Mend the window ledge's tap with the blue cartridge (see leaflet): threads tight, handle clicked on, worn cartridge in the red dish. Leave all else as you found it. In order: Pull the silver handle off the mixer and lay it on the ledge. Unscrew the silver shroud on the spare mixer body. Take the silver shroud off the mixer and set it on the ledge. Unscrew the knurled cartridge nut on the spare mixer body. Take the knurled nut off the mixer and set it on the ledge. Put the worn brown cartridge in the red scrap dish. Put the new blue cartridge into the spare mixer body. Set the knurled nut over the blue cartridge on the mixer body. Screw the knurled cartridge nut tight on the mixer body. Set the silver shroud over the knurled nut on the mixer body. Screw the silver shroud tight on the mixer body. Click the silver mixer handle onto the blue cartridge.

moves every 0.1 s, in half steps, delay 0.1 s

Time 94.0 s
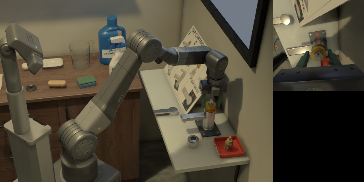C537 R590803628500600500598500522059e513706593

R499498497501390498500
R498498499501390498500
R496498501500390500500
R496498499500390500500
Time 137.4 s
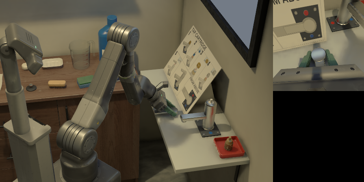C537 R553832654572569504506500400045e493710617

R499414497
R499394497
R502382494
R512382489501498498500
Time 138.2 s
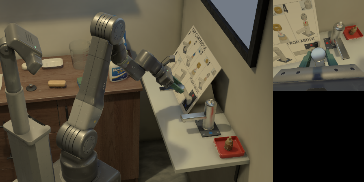C537 R561794649572569505507500400045e480689594

R597466432501498498500
R595468433
R584476440
R570488450500498500500
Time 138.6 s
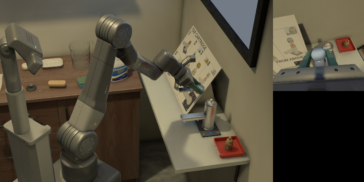C537 R581786635572569507509500400045e486688585

R545510467
R521528482
R504522493
R499506497
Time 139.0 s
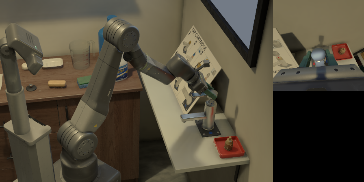C537 R592788628572569507510500400045e493689583

hold
hold
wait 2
R496498501
hold
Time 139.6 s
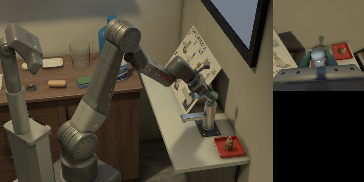C537 R592789627572569507510500400045e493690583

hold
hold
R496504499
R496512499
R498514499
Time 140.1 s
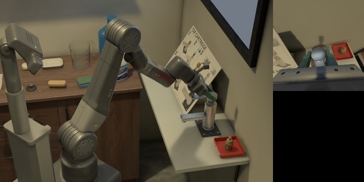C537 R592790628572569507510500400045e493690583

R499512497
R497510497
R496510499
R498506499
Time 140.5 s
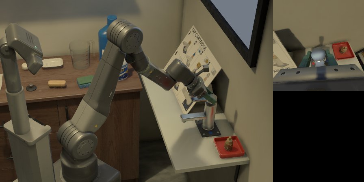C537 R592793627572569507510501400045e495691584

hold
hold
hold
R498504499
R498510499499500502500
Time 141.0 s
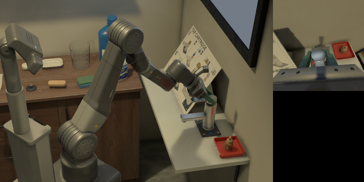C537 R592794628572569507510500400045e496691584

R499514497499500504500
R499520497
R499526497498500506500
R501532498499500508500
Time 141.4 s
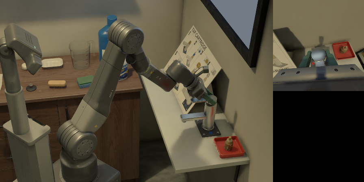C537 R592794628572569507510500400045e497692585

hold
hold
R499518497499498504500
R499508497500498500500
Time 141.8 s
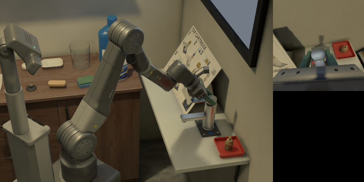C537 R592795628571570507509500400045e497692585

R498500499499498497500
R496492499499498497500
R496490499
hold
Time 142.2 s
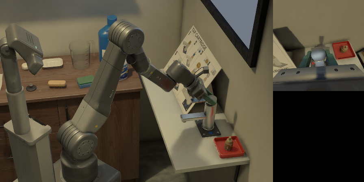C537 R592795628572570507509500400045e496692584

hold
R497490497499498497535
hold
hold
hold
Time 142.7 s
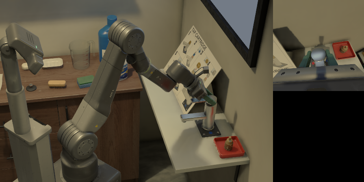C537 R592795628572569507509500400045e496692584

hold
hold
R499502502500500500500
hold
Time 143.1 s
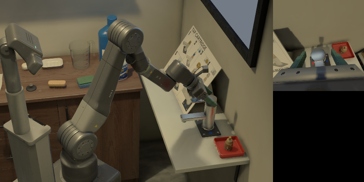C537 R592793627572569507510500400080e496691584

R486490497
R466472495
R438452489500500500530
R411442482
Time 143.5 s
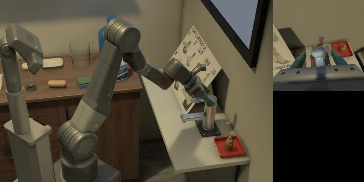C537 R587790627572569507510500400080e493689583

R396438475
R393440472
R407450476
R430464482
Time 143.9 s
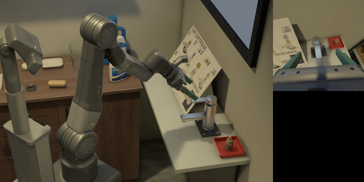C537 R566777622572569507510500400110e474680572

R458478488
R483490494
R496498499
hold
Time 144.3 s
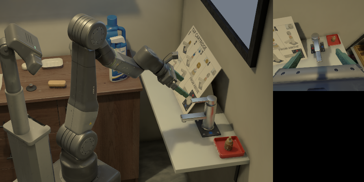C537 R558773620572569507510500400110e465677565

hold
hold
hold
hold
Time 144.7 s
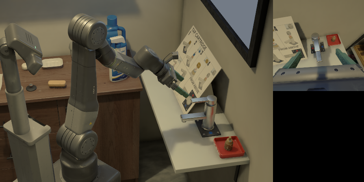C537 R558773620572569507510500400110e465677566

hold
hold
hold
hold
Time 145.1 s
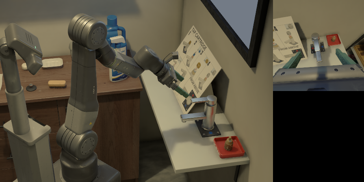C537 R558773620572569507510500400110e465677566

done
